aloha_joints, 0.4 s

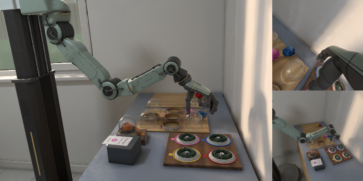R joints 11 38 79 12 -81 -18, 789 -76 127, 0 0 -100, 99 15 0, 89, tips 20 3 149, 30 111 150, 8 111 150, -13 49 79. Torso joints 640. Base. Camera 750 -1186 550, -22 94 -27, 97 21 -8
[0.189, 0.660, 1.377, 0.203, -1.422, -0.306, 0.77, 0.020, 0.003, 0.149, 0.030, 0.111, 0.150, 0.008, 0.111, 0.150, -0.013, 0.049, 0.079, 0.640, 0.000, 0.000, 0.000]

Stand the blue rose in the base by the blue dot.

[0.061, 0.671, 1.358, 0.226, -1.423, -0.347, 0.63, 0.020, 0.010, 0.149, 0.030, 0.103, 0.150, 0.008, 0.103, 0.150, -0.013, 0.048, 0.079, 0.640, 0.000, 0.000, 0.001]
